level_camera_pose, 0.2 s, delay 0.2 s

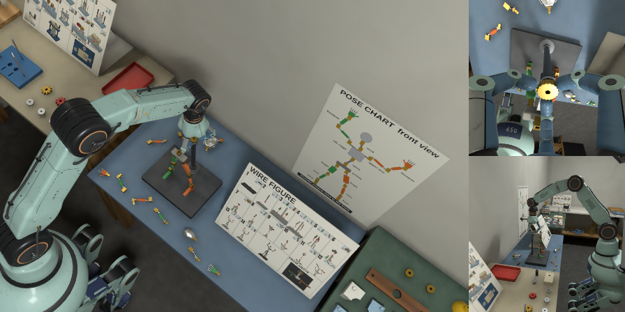R -15 1285 686, 0 100 -1, 57 -1 -82, 29, tips 0 -23 131, 20 10 132, -19 10 131. Base. Camera 2192, 8 89 44, 100 -9 0
R496821422500600499557499418029t500500500i500500500m500500500 B500500500

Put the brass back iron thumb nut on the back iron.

R496821422500600500600500494029i500499499m501500500
